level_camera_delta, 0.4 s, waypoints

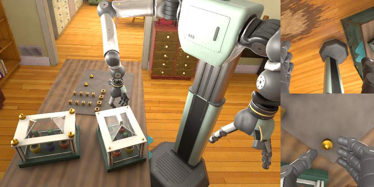R -79 783 882, 1 100 1, 75 -2 66, 35, tips 0 -27 145, 23 26 147, 0 26 147, -23 26 147. L 321 469 365, 1 100 0, -91 0 41, 126, tips 0 76 145, 23 -74 147, 0 -74 147, -23 -74 147. Base. Camera 847, 4 61 79, 100 -6 0

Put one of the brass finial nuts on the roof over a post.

R501521497500499500501t500500500i500500500m500500500r500500500 L500500500 B500500500
